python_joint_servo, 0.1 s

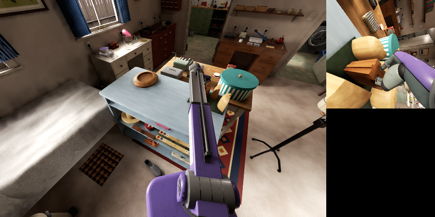R joints 18 94 250 -41 -78 25, 739 -358 135, -42 -28 -86, 63 -78 -6, 0, tips 15 35 121, 16 64 122, 6 35 83, -8 31 75, -18 32 68. Torso joints 626. Base. Head -12 49. Camera 33 154 754, 65 -13 -75, -20 -98 0
arm.servo_j([0.314, 1.634, 0.250, -0.715, -1.363, 0.440])
arm.gripper.move(0.000)
arm.move_thumb(0.015, 0.035, 0.121)
arm.move_index(0.016, 0.064, 0.122)
arm.move_middle(0.006, 0.035, 0.083)
arm.move_ring(-0.008, 0.031, 0.075)
arm.move_little(-0.018, 0.032, 0.068)
torso.move(0.626)
base.move(0.000, 0.000, 0.000)
head.move(-0.201, 0.849)

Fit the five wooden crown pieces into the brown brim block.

arm.move_thumb(0.017, 0.049, 0.117)
arm.move_index(0.018, 0.051, 0.119)
arm.move_middle(0.006, 0.033, 0.079)
arm.move_ring(-0.008, 0.030, 0.071)
arm.move_little(-0.016, 0.032, 0.064)
